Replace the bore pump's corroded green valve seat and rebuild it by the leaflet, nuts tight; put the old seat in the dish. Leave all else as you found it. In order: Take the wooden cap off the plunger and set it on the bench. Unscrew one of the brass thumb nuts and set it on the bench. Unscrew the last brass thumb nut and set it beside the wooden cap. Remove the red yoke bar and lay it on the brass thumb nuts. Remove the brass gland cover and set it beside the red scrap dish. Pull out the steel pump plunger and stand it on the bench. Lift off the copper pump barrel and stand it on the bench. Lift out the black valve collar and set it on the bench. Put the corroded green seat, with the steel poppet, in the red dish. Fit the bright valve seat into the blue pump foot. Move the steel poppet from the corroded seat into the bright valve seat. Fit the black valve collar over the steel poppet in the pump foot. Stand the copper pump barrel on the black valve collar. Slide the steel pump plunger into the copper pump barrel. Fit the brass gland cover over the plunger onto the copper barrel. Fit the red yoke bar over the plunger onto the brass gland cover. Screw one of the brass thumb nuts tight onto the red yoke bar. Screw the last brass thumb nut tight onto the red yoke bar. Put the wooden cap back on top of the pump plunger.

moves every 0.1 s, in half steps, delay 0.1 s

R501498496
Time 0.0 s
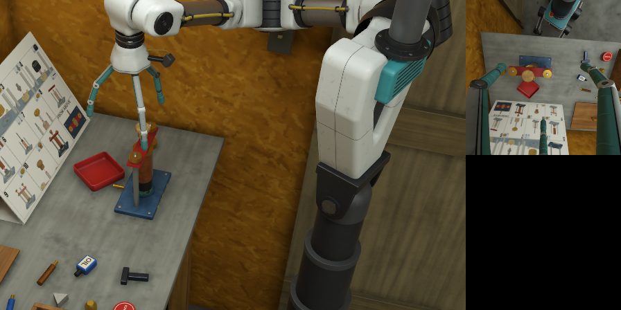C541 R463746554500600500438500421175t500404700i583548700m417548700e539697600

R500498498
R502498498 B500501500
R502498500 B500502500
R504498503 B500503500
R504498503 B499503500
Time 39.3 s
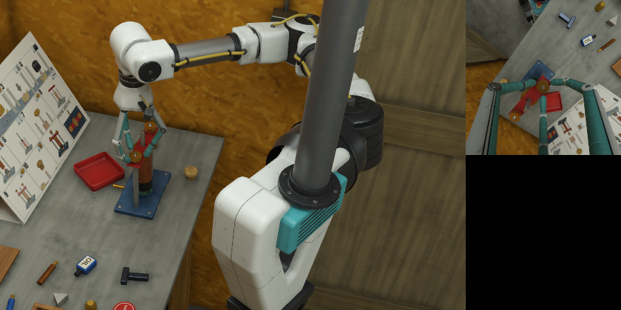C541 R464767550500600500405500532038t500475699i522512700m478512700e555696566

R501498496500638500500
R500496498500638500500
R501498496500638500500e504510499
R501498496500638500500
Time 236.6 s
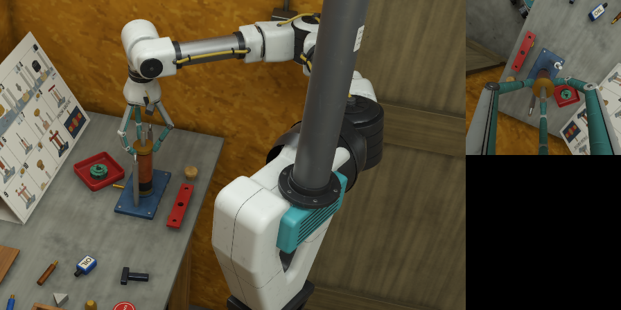C541 R468774565500600500402500521043t500472699i525514699m476514699e559695566

R501508496
R500496498
hold
Rm521487492
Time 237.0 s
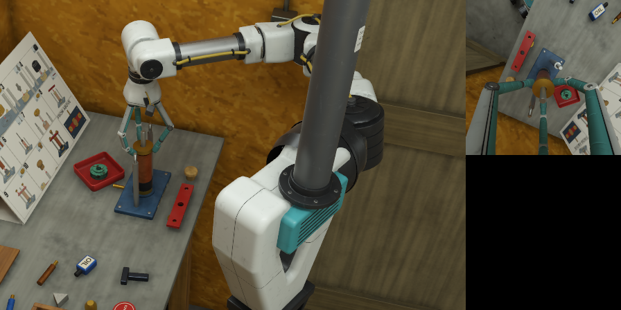C541 R468774565500600500402500521043t500472698i525514699m476514699e559695566

hold
R501496496
hold
R499498496
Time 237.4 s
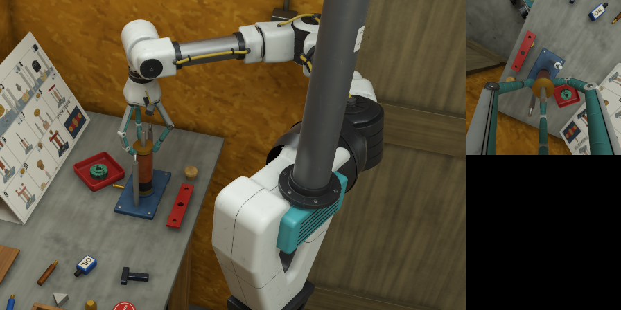C541 R468774565500600500402500521043t500472698i525514699m476513699e559695566

R496498497
hold
R497498495
R499498494
R501496492
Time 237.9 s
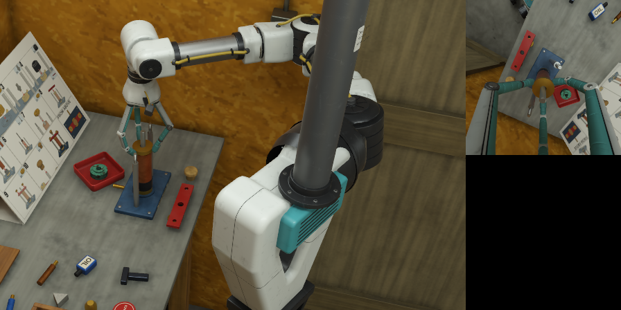C541 R467775565500600500402500522043t500472699i525513699m476513699e559695566

R503496492
R505496495
R507496497
hold
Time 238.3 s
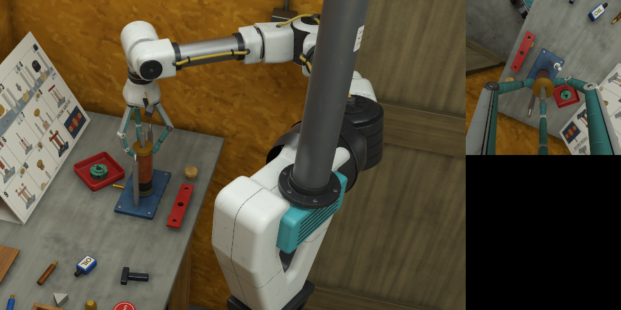C541 R467775564500600500402500521043t500472698i525514699m476513699e559695566

R504496501
R502496502
hold
R498496502
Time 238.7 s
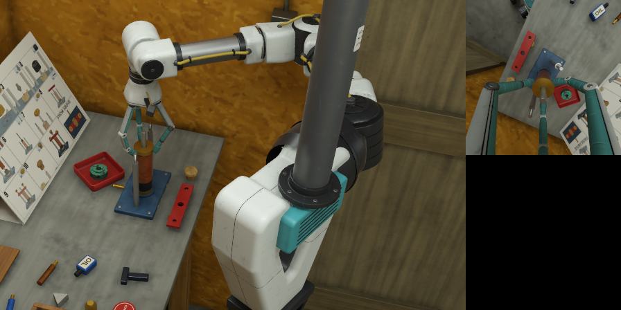C541 R468775565500600500402500521043t500472698i525514699m476513699e560695566

hold
R496496499
R494496497
R495496495
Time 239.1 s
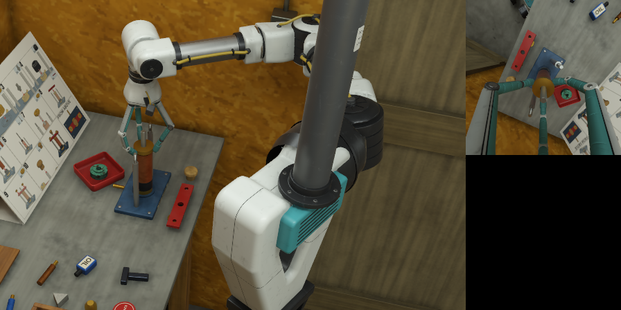C541 R468775565500600500402500522043t500472699i525513699m477513699e559695566

R497496493
R501496494
R503496494
hold
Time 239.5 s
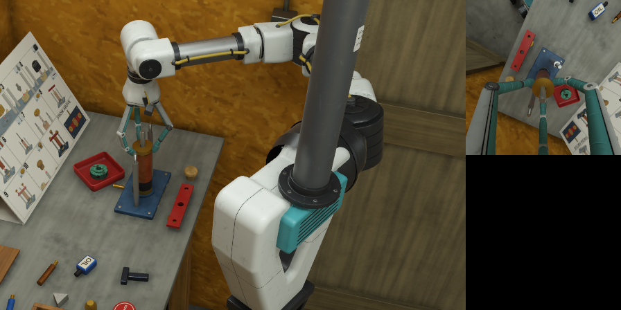C541 R467775565500600500402500521043t500472699i525513699m476513699e559695566

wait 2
R501498496
hold
R501500496
R501502496
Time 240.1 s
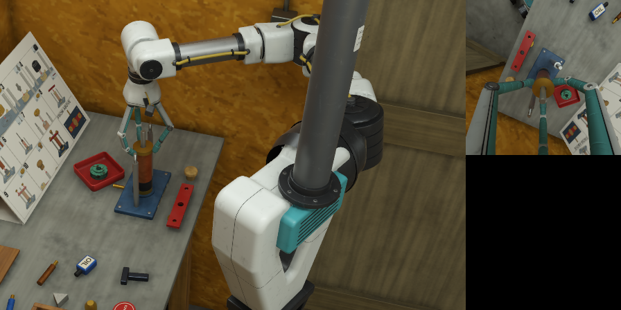C541 R467775565500600500402500521043t500472699i525513699m476513699e559695566

R501504496
R501504496
R501504496
hold
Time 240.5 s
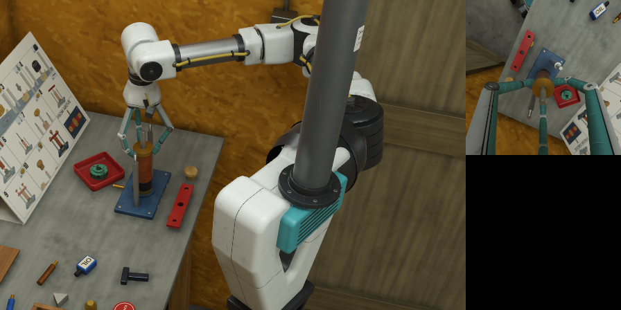C541 R467776565500600500402500521043t500472699i525513699m477513699e559696566

R501496496
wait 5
Rt500510498i487492496m514492496
Rt500502499i497498499m503498499
Rt500499500i501500500m499500500
Rt500499500i501500500m499501500
Rt500499500i502501500m499501500
Rt500498500i502501500m499501500
Rt500493500i506504500m493504500
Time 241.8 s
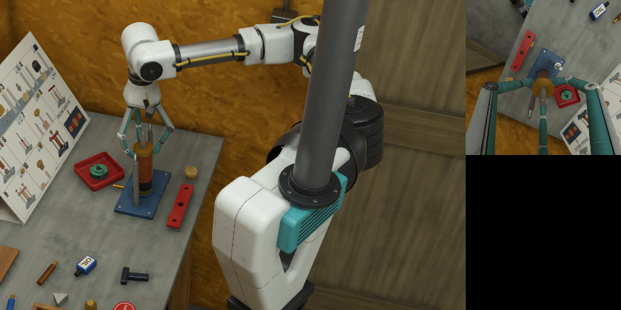C541 R467776565500600500402500521050t500468699i528515699m473515699e559696566

Rt500488500i510506500m489507500
Rt500484500i513508500m486509500
Rt500487500i512507500m488507500
hold
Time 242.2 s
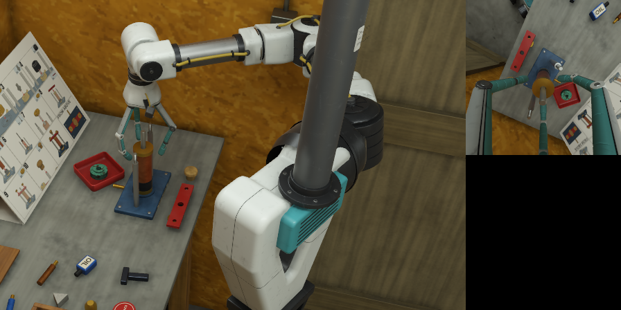C541 R467776565500600500402500521083t500451699i541523699m459524699e559696566

Rt500497501
Ri501501500
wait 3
R500494498
R500482498
R500466498
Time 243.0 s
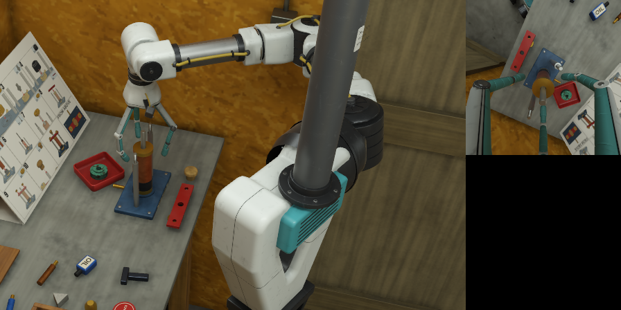C541 R467776565500600500402500521089t500448700i544525699m456525699e559696566

R501442496
R505426493
R514418486
R532424475
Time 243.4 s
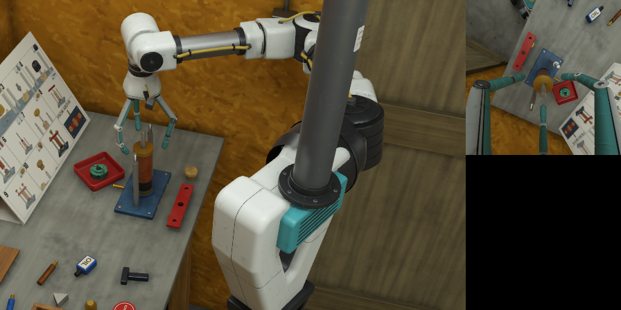C541 R468765564500600500402500521089t500448700i544525699m456525699e560692566

R556442454
R574464440
R578492437e571492499
R572520442
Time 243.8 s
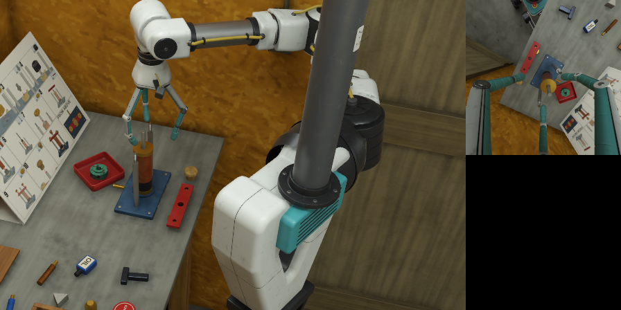C541 R476758558500600501402499522089t500448700i544525699m456525699e569689567

R562558449498498500500
R553590456
R544616464
R535626471
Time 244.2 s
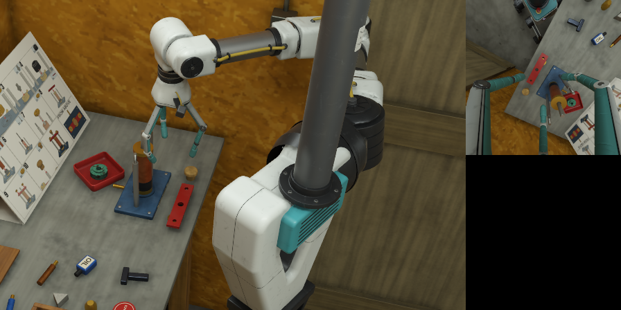C541 R486768550500600500402500521089t500448700i544525699m456525699e577693565

R524634477e516546490
R517630482
R512614488
R507592491
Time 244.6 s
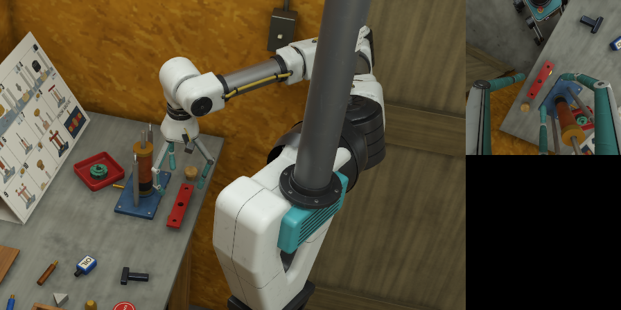C541 R490790547500600500402500521089t500448700i544525699m456525699e578701564

R505566495
R503544496
R501522496502500500500
hold
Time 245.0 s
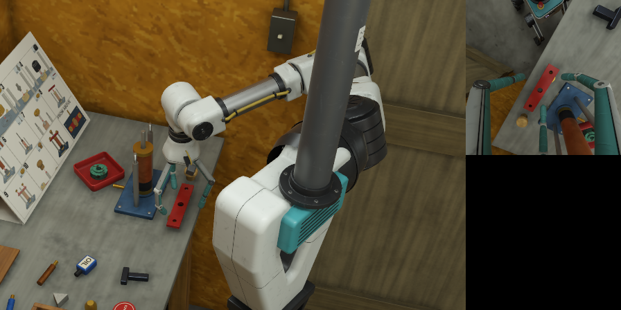C541 R491801546500600500402500521089t500448700i544525699m456525699e578705563

hold
hold
R500506498
R500518498
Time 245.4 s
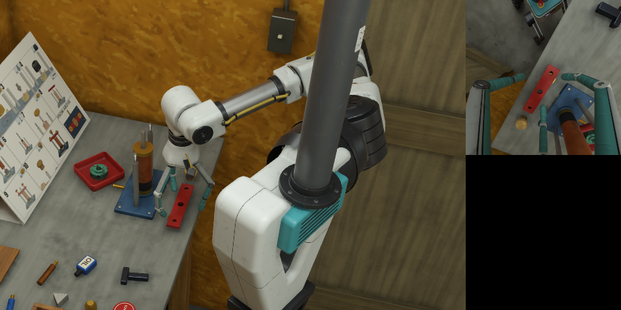C541 R491802546500600500402500521089t500448700i544525699m456525699e578705563

R500528498
R498532498
R500530498
R500524498
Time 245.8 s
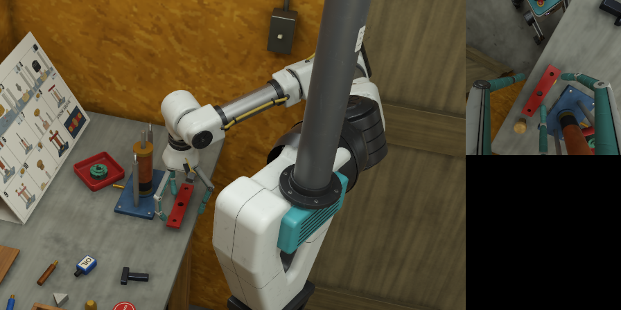C541 R491806546500600500402500521089t500448700i544525699m456525699e577708562

R500514498
hold
hold
hold
